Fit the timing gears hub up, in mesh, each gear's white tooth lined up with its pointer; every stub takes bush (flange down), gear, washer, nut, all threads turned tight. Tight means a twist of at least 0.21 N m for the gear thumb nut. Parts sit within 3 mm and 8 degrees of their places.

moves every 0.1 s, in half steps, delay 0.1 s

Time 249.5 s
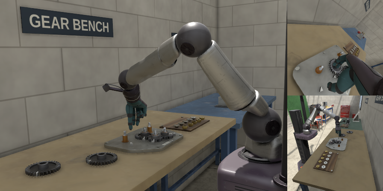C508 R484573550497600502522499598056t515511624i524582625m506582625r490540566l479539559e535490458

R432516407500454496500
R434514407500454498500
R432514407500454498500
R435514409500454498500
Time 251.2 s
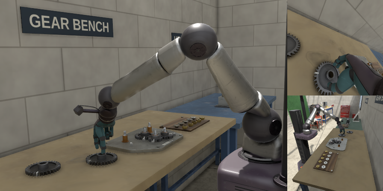C508 R456585512500600500466500594056t515511624i524582625m506582625r490540566l479539560e536492447

R504534500t500505500i500495500m500495500
R504530502t500504500i500495500m500495500
R504518502t500504500i500495500m500495500
Ri500495500m500495500
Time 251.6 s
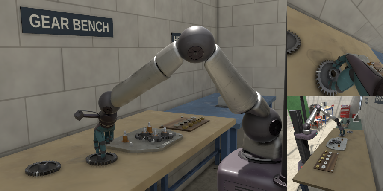C508 R456590512500600500466500594043t515517624i524575625m506575625r490540566l479539560e534494447

R502502500t500504500i500495500m500495500
Ri500495500m500495500
Rt500504500i500499500m500495500
R502498500t499504500m500501500
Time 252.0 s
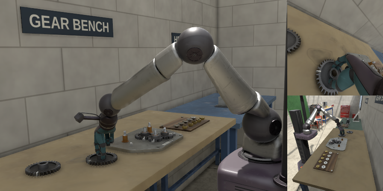C508 R456591512500600500466500594033t516521624i524570626m506569625r490540566l479539560e533494447

Rt499504500m500501500
Rt500505499i499495499m500496499
Rt502517495i499488497m499488496r500500497l500500498
R502496502t502522493i499486496m499486495l501500497
R504482503500498500500r500500497
R507464509500494500500t502522494r500500497l501501497
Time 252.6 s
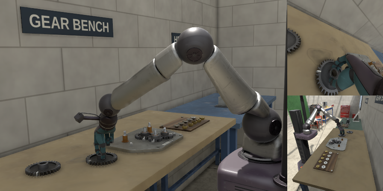C508 R456591512500600500466500594028t515525624i524568625m506567625r490540564l479539558e533494447

R516446530500478500500t503525492i497486496m500486495r500500497
R525436553498458500500t503529490i497485496m500485494r500500497l500500498
R535436572498440500500t503532488i497484495m500484493r500500497l500500498
R538444582498432500500l500500498
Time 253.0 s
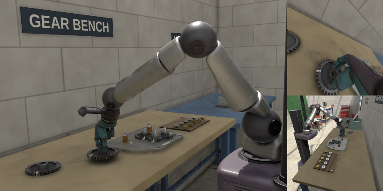C508 R457585516500600500456500590027t516525624i524567625m506566625r490540560l479540555e538489452

R538452582500430502500r500501498l500501498e572446630
R538456580500430502500r500501498l500501498e567462625
R536458578502430502500e565474617
R536458578502430502500e560486614
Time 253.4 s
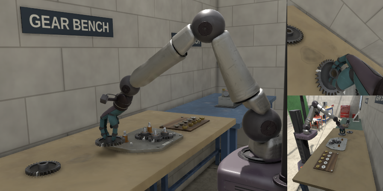C508 R463578529501600499425501566027t516525624i524567625m506566625r490541557l478541552e549479473

R536458580502430502500r499501499l500501499e556496612
R538456584500428502500e552506611
R539458586500428502500e541514606
R541464586498428502500t502532488r500502499e530524601
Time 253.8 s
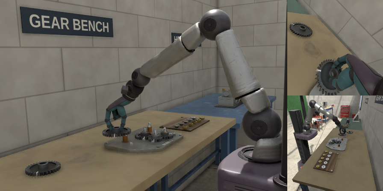C508 R469572542501600500405501532027t516525624i524567625m506566625r490542556l478542551e559477492

R535482574498442502500
R527504557498460502500
R518520534500478502500
R510526515
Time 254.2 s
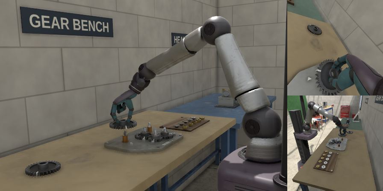C508 R475569555500600500400500498027t516525624i524567625m506566625r490543555l478542551e563481506

R505518505
R502508500
hold
hold
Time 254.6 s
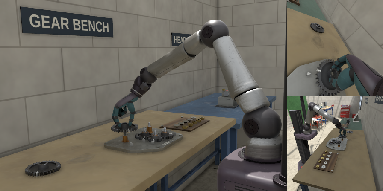C508 R476573557500600500400500493027t516525624i524567625m506566625r490543555l478542551e563483510

hold
hold
hold
R502496498
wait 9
R502504500498494502500
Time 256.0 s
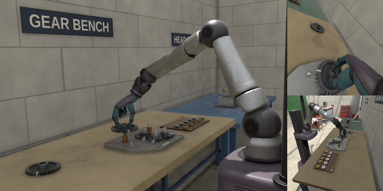C508 R476574557500600500400500493027t516525624i524567625m506566625r490543555l478542551e563483510

R502514500496490502500
R502528500
R502534502t501532488
R502534500
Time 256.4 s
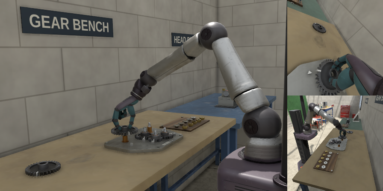C508 R475577557499600498401499489027t516525624i524567625m506566625r490543555l478542551e562485513

R502530498
R504518498
hold
hold
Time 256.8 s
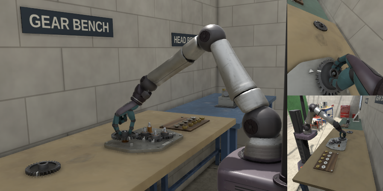C508 R475582557499600498401499489027t515525624i524567625m506567625r490543555l478542551e561486515

R502500500
hold
hold
R502500500500502500500
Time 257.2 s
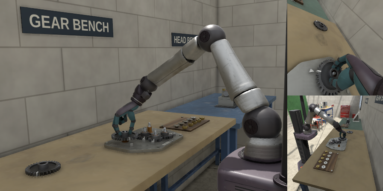C508 R475582557499600498401499489027t515525624i524567625m506567625r490543555l478542551e561487515

R502502500500504500500
R502508500
R502514500
R502520500
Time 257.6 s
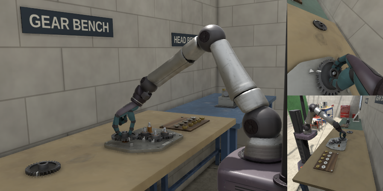C508 R475583557499600498400499491027t515525624i524567625m506567625r490543555l478542551e561487515

R502522500
R502516500
hold
hold
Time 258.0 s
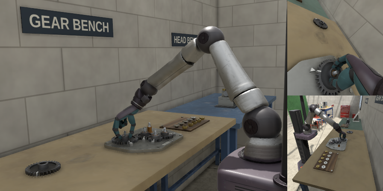C508 R475587557499600498400499491027t515525624i524567625m506567625r490543555l478542551e561488517

R502502500
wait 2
Rt501517495i499492498m500492497
R502496500t499500500i500499500m500499500
R502482500t500498500i500502500m500502500
R502462498t500496500i500504500m500504500
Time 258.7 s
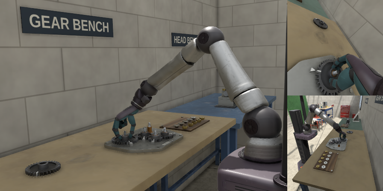C508 R475587557499600498400499491030t514523624i524568625m506568625r490543555l478542551e561488517

R500442496t500491500i500510500m500510500r500499502l500499501
R495432491500502500500t501487500i500515500m500513500r500498506l501497503
R475444473500510500500t501491500i500509500r500499504l500499504
R450458450500518500500t500497500r500497504l500499503
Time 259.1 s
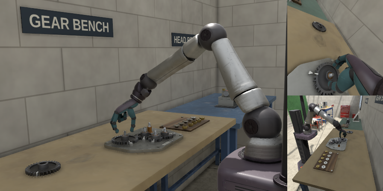C508 R475578557499600498400499491053t515512624i524581625m506580626r490541559l478540553e562485514

R425480429500530500500r500499505l501499505
R411494416500538500500t500501500
R406504409502544500500r500501503l501500504
R404506407502546500500r500500502
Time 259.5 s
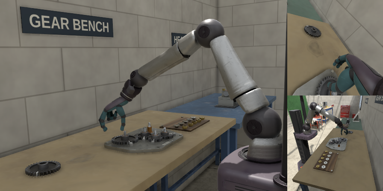C508 R462575545499600498400499509056t515512624i524582625m506582625r490540565l479539558e557483505

R404506407502546500500l500500501
R404506407500546500500
R402506407500546500500e410534372
R402508407500548500500
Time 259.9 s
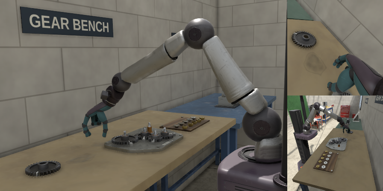C508 R446577530500600499406500534056t515512624i524582625m506582625r490540566l479539560e545484489

R402506405502548500500
R404506405502546500500
R404504405502546502500
R404506407502546502500
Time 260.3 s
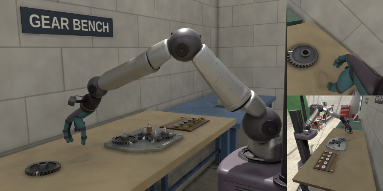C508 R430578515500600499419501558056t515512624i524582625m506582625r490540566l479539560e530493468

R406508409502544502500
R411510412500538500500
R424518425500526500500
R440526441500516500500
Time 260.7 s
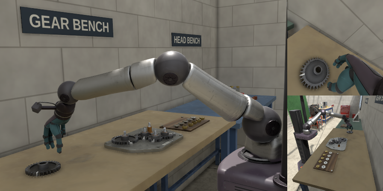C508 R413580500500600500435500576056t515512624i524582625m506582625r490540566l479539560e518509454

R463530462
R481526480
R495516493
hold
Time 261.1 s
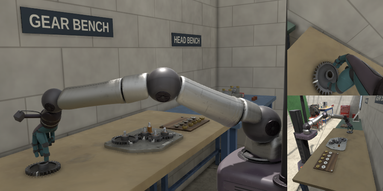C508 R407584494500600500439500579056t515512624i524582625m506582625r490540566l479539560e512520453

hold
R502498500
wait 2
R502512502t500505500i500495500m501495500
R502526502
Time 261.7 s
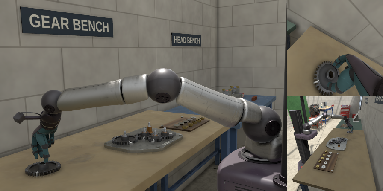C508 R407585493500600500439500579055t515512624i524582625m506582625r490540566l479539560e512521453

R504534502t500505500i500495500m500495500
R504530500t500504500i500495500m500495500
R504518500t500504500i500495500m500495500
Rt500504500i500495500m500495500
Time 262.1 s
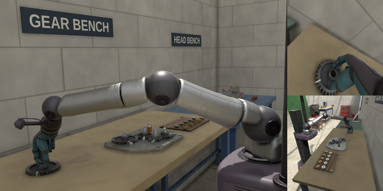C508 R407590494500600500439500579042t515518624i524575625m506575625r490540566l479539560e511523452

Rt500504500i500495500m500495500
Rt500504500i500495500m500495500
Rt500504500i500495500m500495500
Rt500504500i500499500m500499500
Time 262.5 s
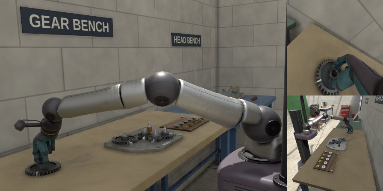C508 R407591494500600500439500579032t515522624i524569626m506569626r490540566l479539560e511523452

Rt500505499i499496499m500497499
Rt501518495i498490497m499491496r500500498l500500498
Rt503529490i498484495m499485494r500500497l501500497
R504494502t503532488i498483494m499484493r500500497
R506480503i498482494m500483493r500500497l501501497
R514464512500498500500i497482495r500500497
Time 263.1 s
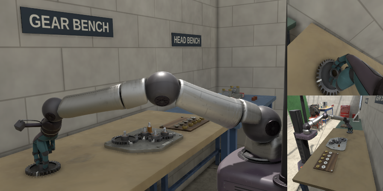C508 R407591494500600500439500579027t515526624i525568625m506567625r490540563l479539557e511523452

R536448534500492502500t503531488r500500497l500500498
R560442559500484502500r500500497l500500498
R580446581500472502500
R589458590500462500500t504532488r500501497l500501498
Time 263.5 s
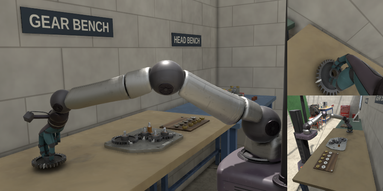C508 R413585500500600500434500575027t515525624i524567626m506567625r490540559l479540554e515516453

R594468591500454500500
R594474591500452500500
R591474590500450500500r499501499l500501499
R589474590500450500500
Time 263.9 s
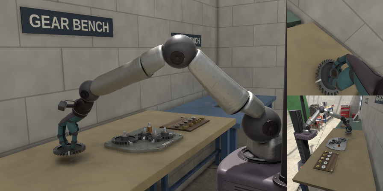C508 R428580515500600500417500556027t515525624i524567626m506567625r490541557l479541552e526498464

R589474588500450500500
R589472588500450502500t503532488r500502499e577458622
R591472588500450502500
R591472590500450502500
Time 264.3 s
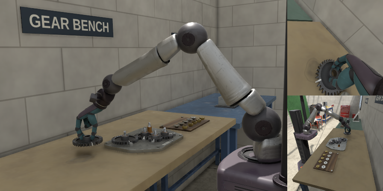C508 R442577530500600500405500531027t515525624i524567626m506567625r490543556l478541551e538487485

R591474590500450500500
R590474592500450500500
R590474592500448500500
R592474592500448500500
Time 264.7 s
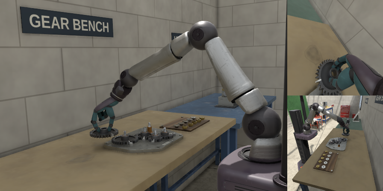C508 R457574545500600500400500503027t515525624i524567626m506567625r490543556l478541551e551484502

R592474592500450500500
R591476590500450500500
R589476590500450500500
R591476590500450500500
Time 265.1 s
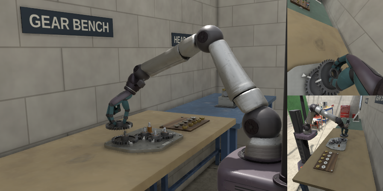C508 R472570560500600500404500474027t515525624i524567626m506567625r490543556l478541551e559487515

R589476590500450500500
R591476590500452500500
R591476590498452500500
R591478588498452500500
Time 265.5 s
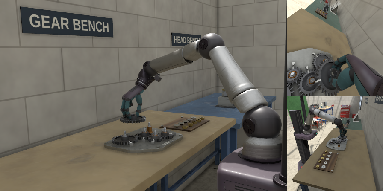C508 R486567575500600500415500447027t515525624i524567626m506567625r490543556l478541551e564493526

R587484584500458500500
R578496575500468498500
R557518556500480498500
R536536534500488498500
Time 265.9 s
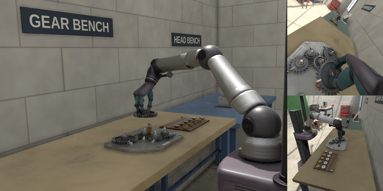C508 R500565589499600500429500429027t515525624i524567626m506567625r490543556l478541551e565504537

R518542514
R508534503
R502520498
Ri497482494m499484494
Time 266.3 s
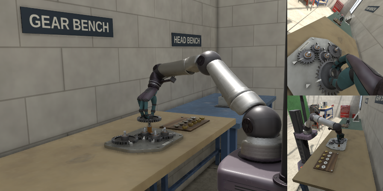C508 R504573592500600500432500427027t515525624i524567626m506567625r490543556l478541551e565510541

hold
hold
hold
R502494498
hold
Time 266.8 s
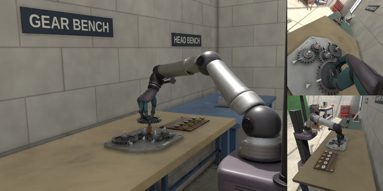C508 R503574592500600500432500427027t515525624i524567626m506567625r490543556l478541551e565510541

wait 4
R502504496498496502500
R502516496498492502500
R502528496
R500534498e487516506
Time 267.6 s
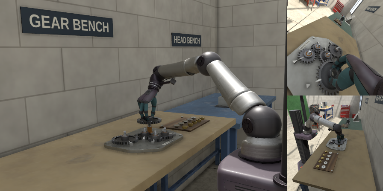C508 R504575592500600499433499426027t515525624i524567626m506567625r490543556l478541551e565511542

R500534498
R502530496
R502518498
R502508498
